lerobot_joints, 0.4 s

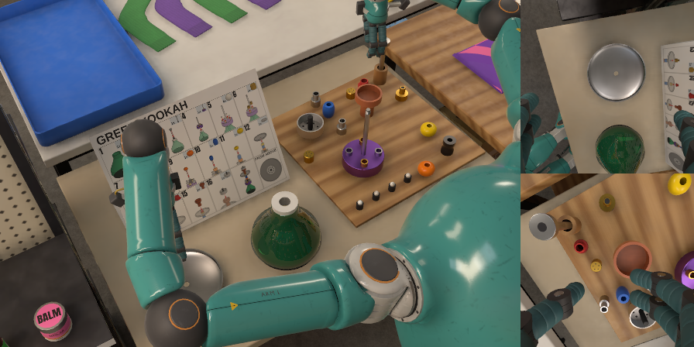R joints 117 68 -70 65 -84 101 55, 628 -329 208, 0 1 -100, -86 51 1, 44, tips 0 -31 145, 12 30 146, -12 30 146. L joints 126 103 -75 103 -71 104 10, 453 404 274, 1 0 -100, 93 -36 1, 126, tips 0 75 145, 12 -74 147, -12 -74 147. Torso joints 349. Base. Camera -228 661 1231, 53 -37 -76, -63 -78 -5
{"right_j1.pos": 117.0, "right_j2.pos": 68.3, "right_j3.pos": -70.4, "right_j4.pos": 65.2, "right_j5.pos": -84.1, "right_j6.pos": 100.5, "right_j7.pos": 55.1, "right_grip.pos": 35, "right_thumb_x.pos": 0.0, "right_thumb_y.pos": -31.0, "right_thumb_z.pos": 145.2, "right_index_x.pos": 11.5, "right_index_y.pos": 30.1, "right_index_z.pos": 146.3, "right_middle_x.pos": -11.5, "right_middle_y.pos": 29.7, "right_middle_z.pos": 146.3, "left_j1.pos": 125.7, "left_j2.pos": 103.0, "left_j3.pos": -75.1, "left_j4.pos": 103.1, "left_j5.pos": -70.7, "left_j6.pos": 103.8, "left_j7.pos": 10.0, "left_grip.pos": 100, "left_thumb_x.pos": 0.0, "left_thumb_y.pos": 75.1, "left_thumb_z.pos": 145.4, "left_index_x.pos": 11.5, "left_index_y.pos": -74.0, "left_index_z.pos": 146.6, "left_middle_x.pos": -11.5, "left_middle_y.pos": -74.0, "left_middle_z.pos": 146.6, "t1.pos": 349.0, "forward.pos": 0.0, "left.pos": 0.0, "turn_left.pos": 0.0}

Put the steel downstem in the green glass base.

{"right_j1.pos": 117.7, "right_j2.pos": 65.1, "right_j3.pos": -71.6, "right_j4.pos": 44.1, "right_j5.pos": -88.0, "right_j6.pos": 100.3, "right_j7.pos": 36.3, "right_grip.pos": 35, "right_thumb_x.pos": 0.0, "right_thumb_y.pos": -31.3, "right_thumb_z.pos": 145.2, "right_index_x.pos": 11.5, "right_index_y.pos": 30.5, "right_index_z.pos": 146.4, "right_middle_x.pos": -11.5, "right_middle_y.pos": 29.1, "right_middle_z.pos": 146.3, "left_j1.pos": 125.7, "left_j2.pos": 103.0, "left_j3.pos": -75.1, "left_j4.pos": 103.0, "left_j5.pos": -70.7, "left_j6.pos": 103.8, "left_j7.pos": 10.0, "left_grip.pos": 100, "left_thumb_x.pos": 0.0, "left_thumb_y.pos": 75.1, "left_thumb_z.pos": 145.4, "left_index_x.pos": 11.5, "left_index_y.pos": -74.0, "left_index_z.pos": 146.6, "left_middle_x.pos": -11.5, "left_middle_y.pos": -74.0, "left_middle_z.pos": 146.6, "t1.pos": 349.0, "forward.pos": 0.0, "left.pos": 0.1, "turn_left.pos": 0.0}
